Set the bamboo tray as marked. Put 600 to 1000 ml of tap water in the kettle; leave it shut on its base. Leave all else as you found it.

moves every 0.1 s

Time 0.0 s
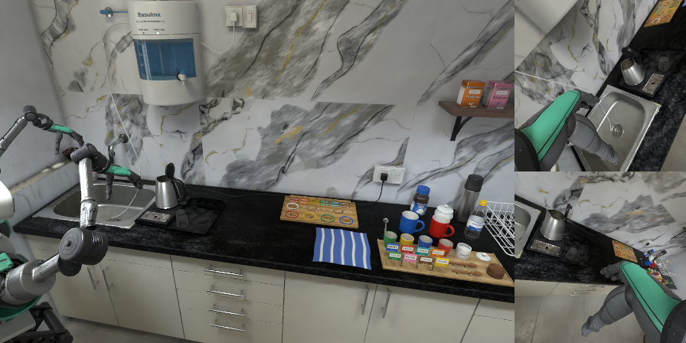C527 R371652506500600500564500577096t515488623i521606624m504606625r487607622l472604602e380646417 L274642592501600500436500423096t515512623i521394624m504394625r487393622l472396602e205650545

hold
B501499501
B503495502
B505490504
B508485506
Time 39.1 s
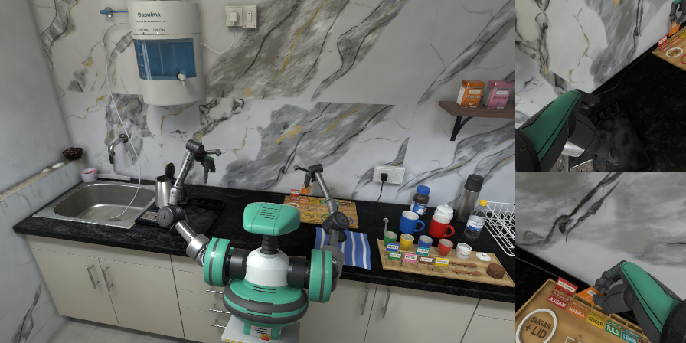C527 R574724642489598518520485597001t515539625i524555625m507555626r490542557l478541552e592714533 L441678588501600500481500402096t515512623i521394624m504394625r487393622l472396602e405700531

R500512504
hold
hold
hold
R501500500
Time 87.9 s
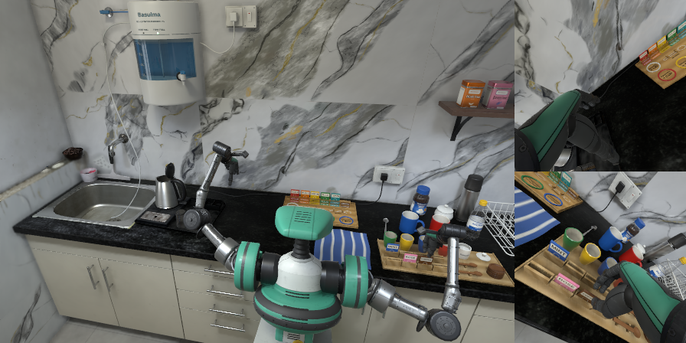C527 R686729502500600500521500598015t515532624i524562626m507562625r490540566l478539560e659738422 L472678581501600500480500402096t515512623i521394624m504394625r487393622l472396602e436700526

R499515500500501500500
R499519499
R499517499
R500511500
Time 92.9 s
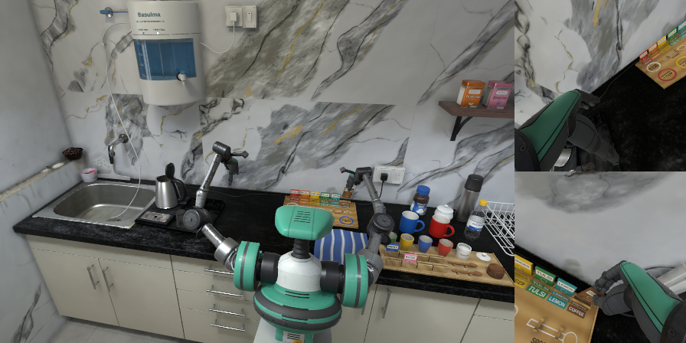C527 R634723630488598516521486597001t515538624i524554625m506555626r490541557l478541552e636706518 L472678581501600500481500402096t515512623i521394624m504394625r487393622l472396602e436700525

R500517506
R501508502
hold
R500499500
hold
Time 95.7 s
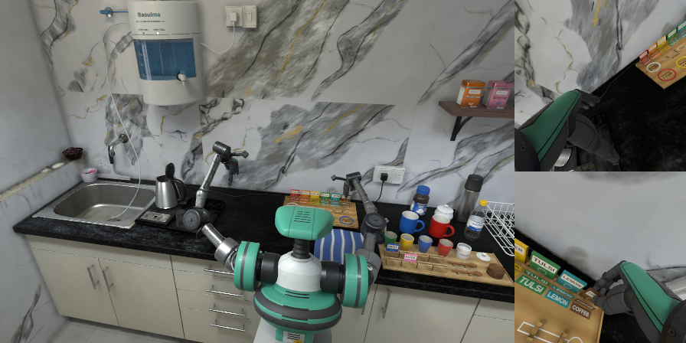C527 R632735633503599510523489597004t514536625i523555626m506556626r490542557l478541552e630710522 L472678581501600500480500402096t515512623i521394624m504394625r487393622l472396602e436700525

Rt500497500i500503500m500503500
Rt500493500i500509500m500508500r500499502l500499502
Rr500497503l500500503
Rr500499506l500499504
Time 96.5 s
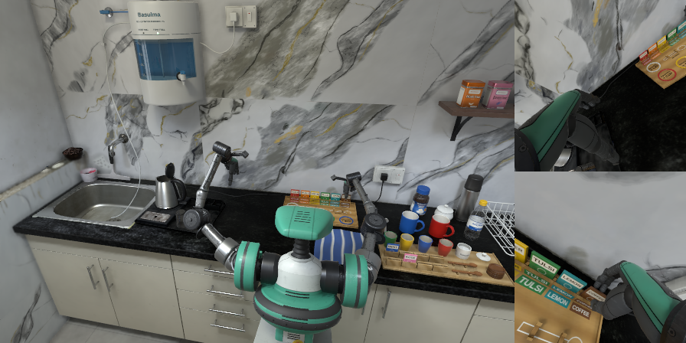C527 R632735633503599510523489597021t515529625i523565626m506565625r490540564l478541557e630710522 L472678581501600500480500402096t515512623i521394624m504394625r487393622l472396602e436700525

R500485500
R503475496
R509469489l501499501
R518473477e526487481
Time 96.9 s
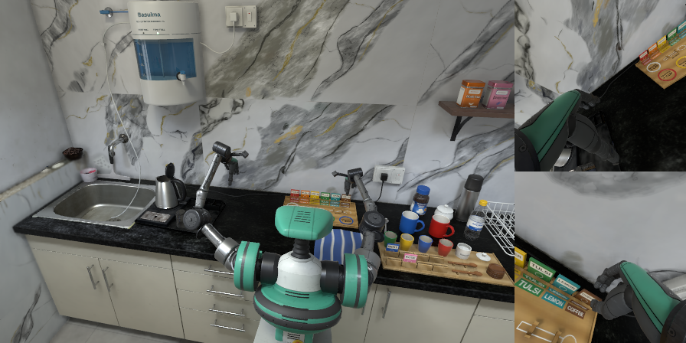C527 R633727632503599510523489597021t515528625i523565626m506565625r490540566l478540558e629707522 L472678581501600500480500402096t515512623i521394624m504394625r487393622l472396602e436700525

R528485464499499500500
R536496455l501499501
R538500452498500501500
R537500451
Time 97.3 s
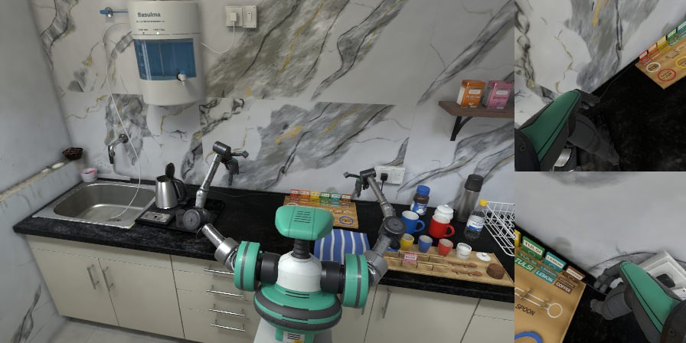C527 R646723616503599510522490597021t515528625i523565626m506565625r490540566l479539560e648706508 L472678581501600500480500402096t515512623i521394624m504394625r487393622l472396602e436700525

R536500451
R537499451498499501500e532506456
R538499452
R537500452
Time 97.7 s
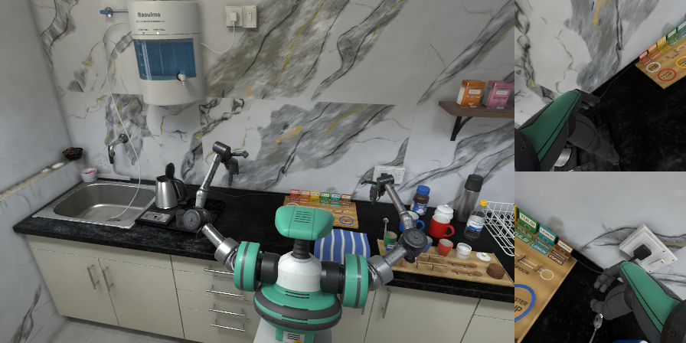C527 R660723597502600508522492597021t515528625i523565626m506565625r490540566l479539560e661709490 L472678581501600500480500402096t515512623i521394624m504394625r487393622l472396602e436701526

R537500452498500500500
R537499452
R537499452498500500500
R536499452
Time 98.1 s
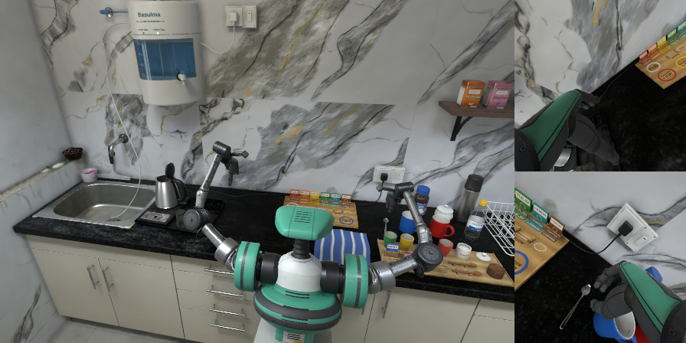C527 R675723578502600507522493597021t515528625i523565626m506565625r490540566l479539560e668714474 L472678581501600500480500402096t515512623i521394624m504394625r487393622l472396602e436700526

R537499453498500501500
R537499453
R537500453
R536500452498499500500
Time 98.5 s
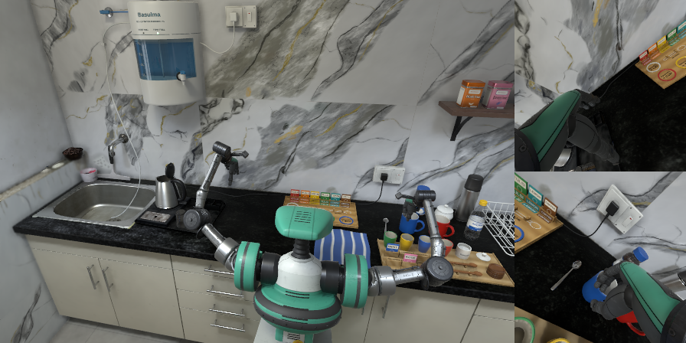C527 R689723559501600505522494597021t515528625i523565626m506565625r490540566l479539560e670718460 L472678581501600500480500402096t515512623i521394624m504394625r487393622l472396602e436700526

R536499452
R536499453
R537499453499500500500
R537499453498500500500
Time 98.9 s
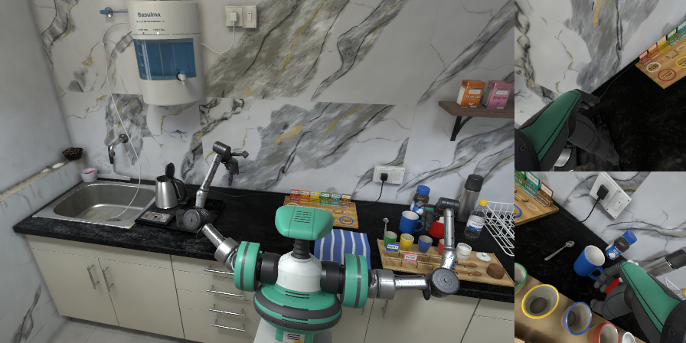C527 R704723540501600504521496598021t515528625i523565626m506565625r490540566l479539560e670721450 L472678581501600500480500402096t515512623i521394624m504394625r487393622l472396602e436700526

R537499452
R536500453498500501500
R536502453
R534508455
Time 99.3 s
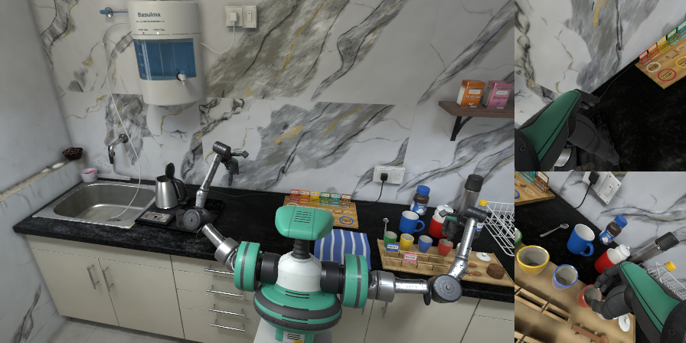C527 R718723521500600502521498598021t515528625i523565626m506565625r490540566l479539560e669722445 L472678581501600500480500402096t515512623i521394624m504394625r487393622l472396602e436700526

R531519459499500500500
R524529468e498510485
R516536480499500499500e497513484
R508536490e497512484
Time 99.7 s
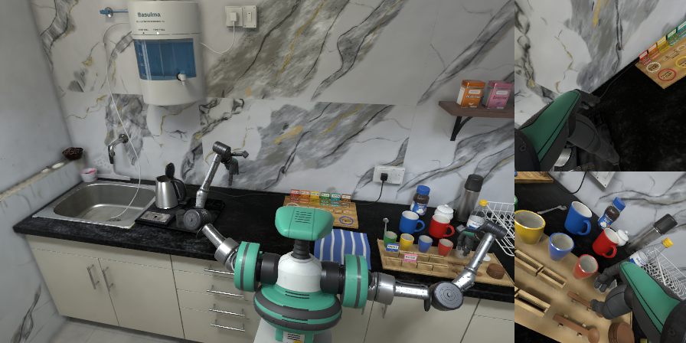C527 R728734508500600501521499598021t515528625i523565626m506565625r490540566l479539560e668726439 L472678581501600500480500402096t515512623i521394624m504394625r487393622l472396602e436701526

R503530496e497508486
R501519498e498505491
R500509499
hold
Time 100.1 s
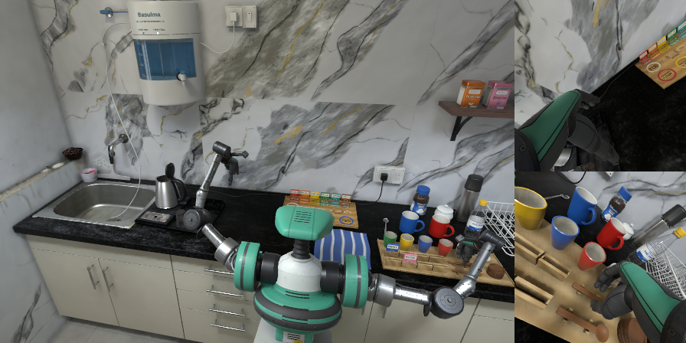C527 R729742506501600501521499598021t515528625i523565626m506565625r490540566l479539560e666728435 L472678581501600500480501402096t515512623i521394624m504394625r487393622l472396602e436700526

hold
hold
R497499493
R495499485
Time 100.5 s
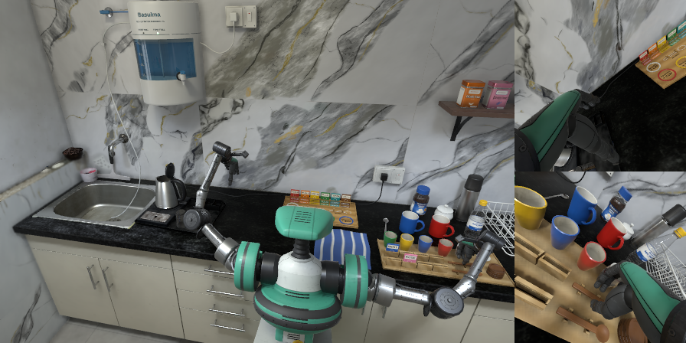C527 R729742506501600501521499598021t515528625i523565626m506565625r490540566l479539560e666729435 L472678581501600500481500402096t515512623i521394624m504394625r487393622l472396602e436700526

R493499477
R492499474
R493500476
R494500481
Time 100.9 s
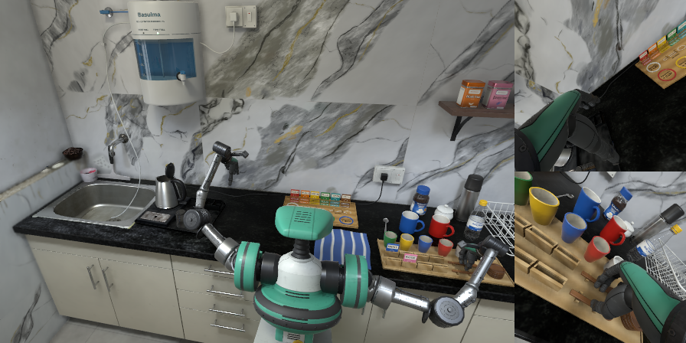C527 R726742497501600501521499598021t515528625i523565626m506565625r490540566l479539560e663731428 L472678581501600500480500402096t515512623i521394624m504394625r487393622l472396602e436700526

R497500490
R499499496
hold
hold
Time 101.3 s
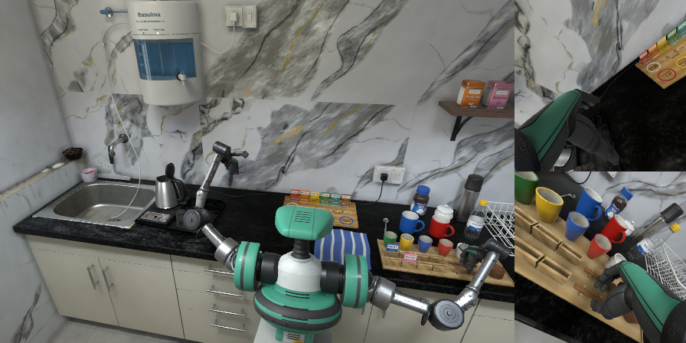C527 R725742494501600501521499598021t515528625i523565626m506565625r490540566l479539560e662732426 L472678581501600500480500402096t515512623i521394624m504394625r487393622l472396602e436700526

hold
R499506500499501500500
R498512500e498505496
R498516500e497507494
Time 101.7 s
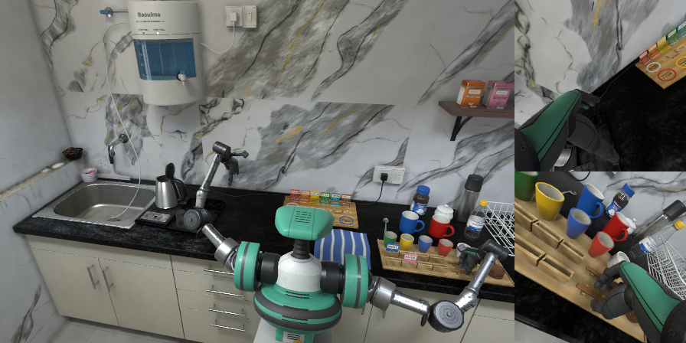C527 R725745494501600500522500598021t515528625i523565626m506565625r490540566l479539560e662733425 L472678581501600500480500402096t515512623i521394624m504394625r487393622l472396602e436701526

R499515500e497506495
R500509500e498502496
Re499501498
hold
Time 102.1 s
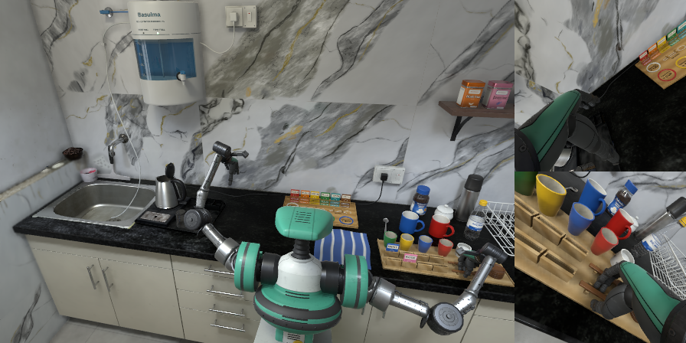C527 R725749494501600500522500598021t515528625i523565626m506565625r490540566l479539560e661734424 L472678581501600500480501402096t515512623i521394624m504394625r487393622l472396602e436701526

hold
hold
Rt500507500i500494500m500495500
hold
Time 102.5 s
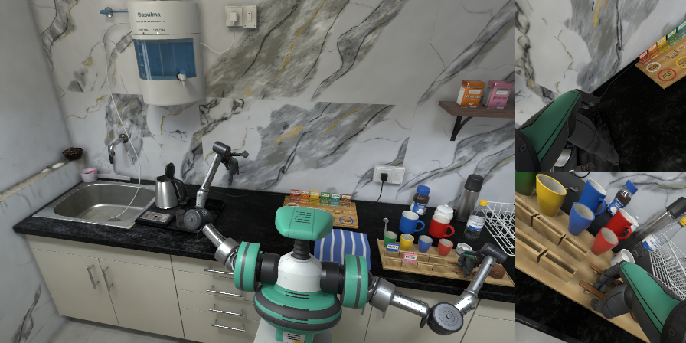C527 R725749494501600500522500598015t515532625i523562626m506562625r490540566l479539560e661734424 L472678581501600500480500402096t515512623i521394624m504394625r487393622l472396602e436701526

Rt500507500i500493500m500495500
Rt500506500i500493500m500495500
Rt500506499i500498499m500495500
R500500499t500505498i500497498m500499499
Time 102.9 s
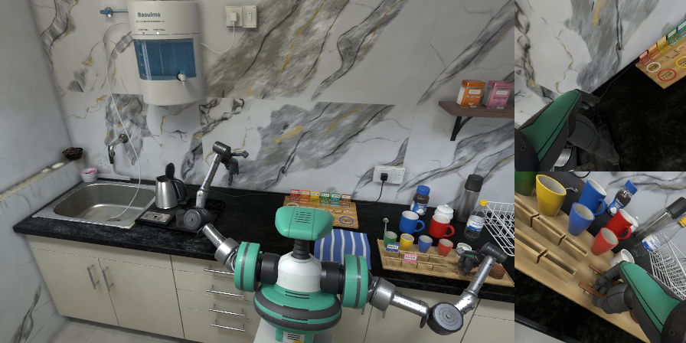C527 R725749494501600500522500598007t515536625i524558626m507558626r490540566l479539560e661734424 L472678581501600500480500402096t515512623i521394624m504394625r487393622l472396602e436701526

Rt501509497i499495498m500497498r500500497l500500498
hold
R500494500t501507497r500500497l501500497
R500485500r500500497
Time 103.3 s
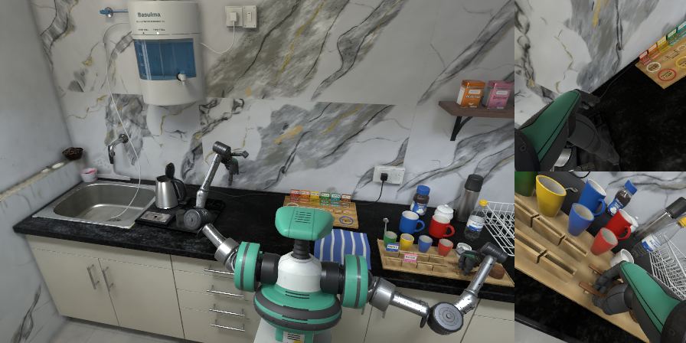C527 R725747494501600500522500598007t515536624i524558626m507559626r490540563l479539557e661734424 L472678581501600500480500402096t515512623i521394624m504394625r487393622l472396602e436701526

R499474501i499494498r500500497l501501497
R496467503
R492464507i499496498m499497498r500500497l500500498
R486466512t501508498l500501498
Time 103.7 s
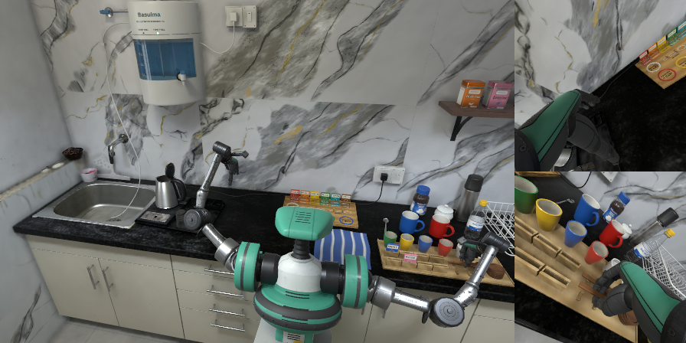C527 R723735496501600500522500598007t515536624i524558625m506558625r490540560l479539554e663731428 L472678581501600500480500402096t515512623i521394624m504394625r487393622l472396602e436701526

R478472520
R468479528r500501499l500501499
R461488535
R457494538e503501505
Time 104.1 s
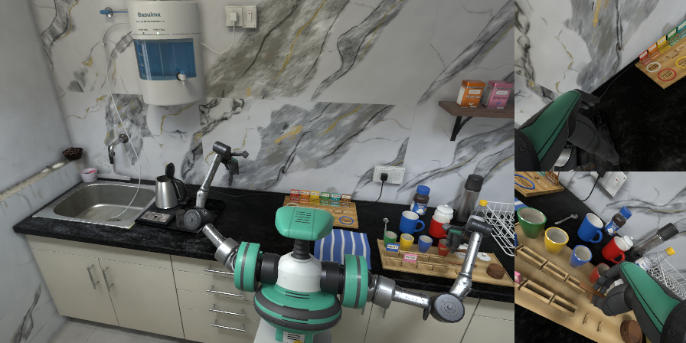C527 R710727507501600500522500598007t515536624i524558625m506559625r490541558l479541553e665729431 L472678581500600500480500402096t515512623i521394624m504394625r487393622l472396602e436701526

R457499539r500501499l500501499
R457499539501500501500
R457500539
R456499539
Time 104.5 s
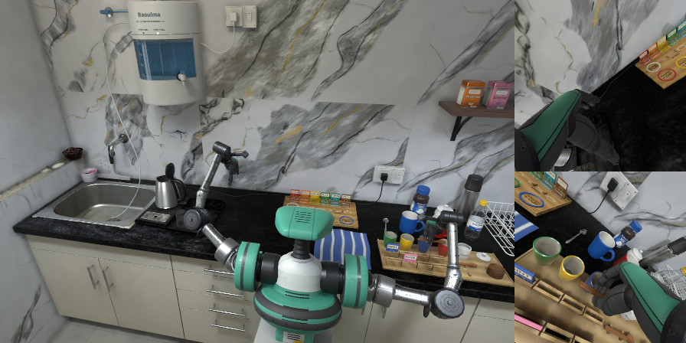C527 R693727523501600500522500598007t515536624i524558625m506559625r490542557l478542552e666728434 L472678581500600500481500402096t515512623i521394624m504394625r487393622l472396602e436701526

R456500539
R456500539
R456500539
R456499539
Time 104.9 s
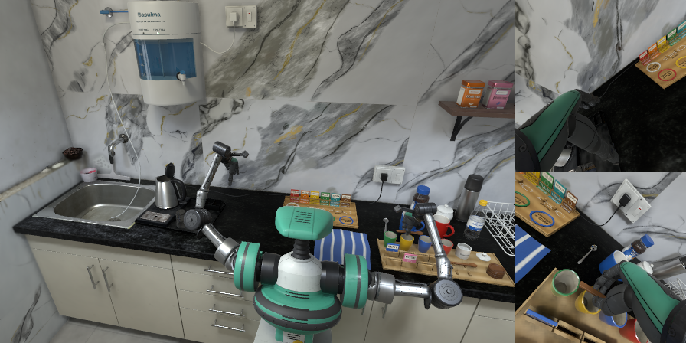C527 R675727539501600500522500597007t515536624i524558625m506559625r490542557l478542552e668724442 L472678581500600500480500402096t515512623i521394624m504394625r487393622l472396602e436701526

R456499539
R457499538e503487534
R457500538e502486535
R457500538e499485538
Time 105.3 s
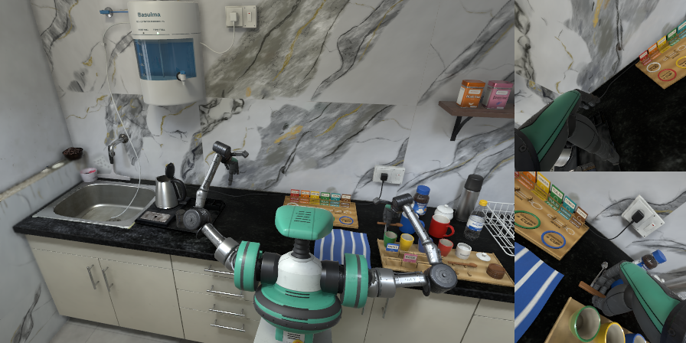C527 R658727554500600500522500598007t515536624i524558625m506559625r490542557l478542552e670720455 L472678581501600500481501402096t515512623i521394624m504394625r487393622l472396602e436700525

R456500539500499500500e497485540 Le499500498
R456500539e494484542
R457499539
R457499539
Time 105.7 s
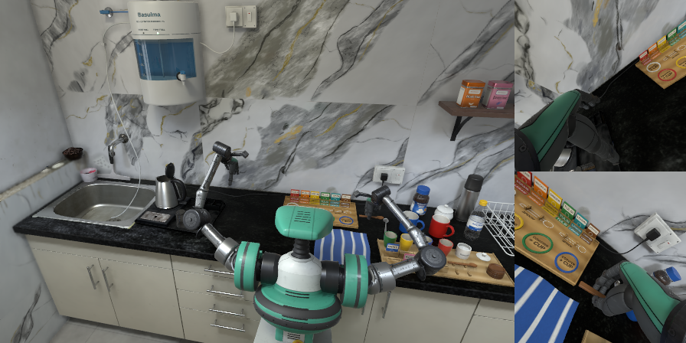C527 R641727570501600499521500598007t515536624i524558625m506559625r490542557l478542552e668713472 L472678581501600500480500402096t515512623i521394624m504394625r487393622l472396602e435700525

R456500538
R456500538
R456499539e478487544
R457500539e475487541
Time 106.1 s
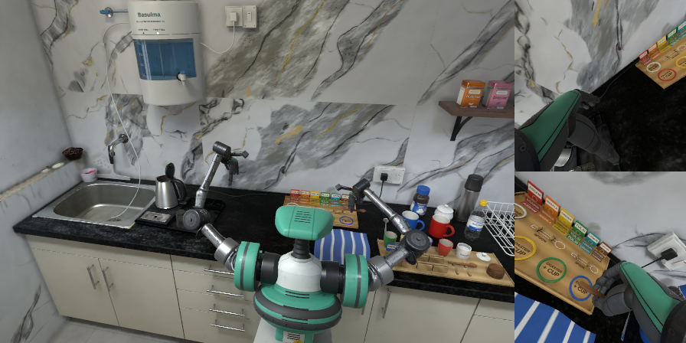C527 R623727586501600499521501598007t515536624i524558625m506559625r490542557l478542552e661709491 L472678581500600500480500402096t515512623i521394624m504394625r487393622l472396602e435700525

R457499538e471487540
R456499538
R456499539
R456500539
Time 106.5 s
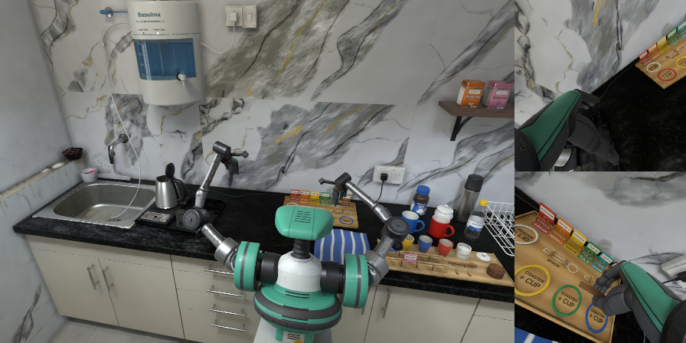C527 R606727601501600499521501598007t515536624i524558625m506559625r490542557l478542552e648704507 L472678581500600500480500402096t515512623i521394624m504394625r487393622l472396602e435700525

R457500539
R457500538e452493532
R458504537
R461512535
